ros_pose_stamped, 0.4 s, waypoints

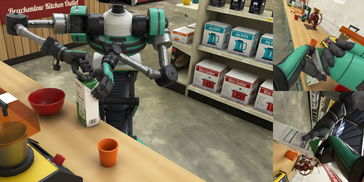R 559 -124 205, 89 31 -34, -32 95 2, 0, tips 15 40 122, 17 53 123, 7 44 67, -10 40 59, -21 39 54. L 543 -116 152, 48 -73 -49, -84 -55 0, 83, tips 12 8 124, 22 -89 125, 4 -90 125, -12 -92 121, -28 -87 109. Camera 1513 -24 670, -88 9 -48, 7 100 5
right_pose: {position: {x: 0.5592, y: -0.1245, z: 0.2049}, orientation: {x: -0.126, y: 0.808, z: 0.102, w: 0.566}}
right_gripper: {position: 0.0000}
right_thumb: {thumb_x: 0.0151, thumb_y: 0.0401, thumb_z: 0.1222}
right_index: {index_x: 0.0168, index_y: 0.0535, index_z: 0.1228}
right_middle: {middle_x: 0.0068, middle_y: 0.0438, middle_z: 0.0668}
right_ring: {ring_x: -0.0098, ring_y: 0.0403, ring_z: 0.0591}
right_little: {little_x: -0.0212, little_y: 0.0395, little_z: 0.0535}
left_pose: {position: {x: 0.5435, y: -0.1161, z: 0.1525}, orientation: {x: 0.760, y: -0.410, z: 0.444, w: 0.239}}
left_gripper: {position: 0.0828}
left_thumb: {thumb_x: 0.0122, thumb_y: 0.0080, thumb_z: 0.1237}
left_index: {index_x: 0.0221, index_y: -0.0892, index_z: 0.1254}
left_middle: {middle_x: 0.0044, middle_y: -0.0905, middle_z: 0.1253}
left_ring: {ring_x: -0.0122, ring_y: -0.0919, ring_z: 0.1215}
left_little: {little_x: -0.0277, little_y: -0.0867, little_z: 0.1089}

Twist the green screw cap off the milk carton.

right_pose: {position: {x: 0.5543, y: -0.1243, z: 0.2035}, orientation: {x: -0.129, y: 0.809, z: 0.104, w: 0.564}}
right_gripper: {position: 0.0004}
right_thumb: {thumb_x: 0.0191, thumb_y: 0.0681, thumb_z: 0.1082}
right_index: {index_x: 0.0218, index_y: 0.0275, index_z: 0.1089}
right_middle: {middle_x: 0.0068, middle_y: 0.0438, middle_z: 0.0638}
right_ring: {ring_x: -0.0099, ring_y: 0.0412, ring_z: 0.0578}
right_little: {little_x: -0.0212, little_y: 0.0405, little_z: 0.0515}
left_pose: {position: {x: 0.5513, y: -0.1122, z: 0.1473}, orientation: {x: 0.767, y: -0.404, z: 0.440, w: 0.236}}
left_gripper: {position: 0.0678}
left_thumb: {thumb_x: 0.0167, thumb_y: -0.0444, thumb_z: 0.1229}
left_index: {index_x: 0.0205, index_y: -0.0652, index_z: 0.1235}
left_middle: {middle_x: 0.0043, middle_y: -0.0754, middle_z: 0.1232}
left_ring: {ring_x: -0.0121, ring_y: -0.0861, ring_z: 0.1215}
left_little: {little_x: -0.0270, little_y: -0.0871, little_z: 0.1095}
